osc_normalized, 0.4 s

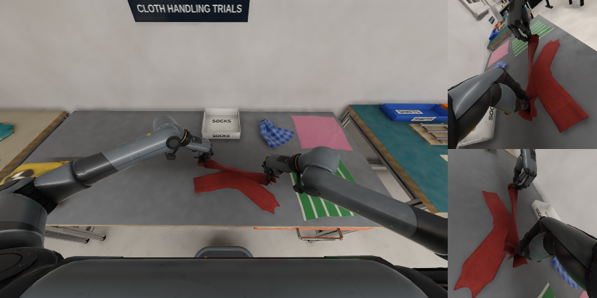R 410 -183 916, 0 0 -100, 70 71 0, 0, tips 13 46 122, 23 45 123, 6 56 127, -13 47 121. L 488 84 917, 0 0 -100, -21 98 0, 0, tips 14 -39 124, 24 -51 125, 6 -53 125, -13 -48 121. Base. Head 0 52. Camera 126 0 1456, 62 0 -79, 0 -100 0

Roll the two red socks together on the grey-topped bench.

[-0.178, 0.018, -0.169, 0.000, 0.000, 0.000, 1.00, 0.000, 0.000, 0.000, 0.000, 0.000, 0.000, 0.000, 0.000, 0.000, 0.000, 0.000, 0.000, -0.175, 0.005, -0.177, 0.000, 0.000, 0.000, 1.00, 0.000, 0.000, 0.000, 0.000, 0.000, 0.000, 0.000, 0.000, 0.000, 0.000, 0.000, 0.000, 0.000, 0.000, 0.000, 0.000, 0.000]
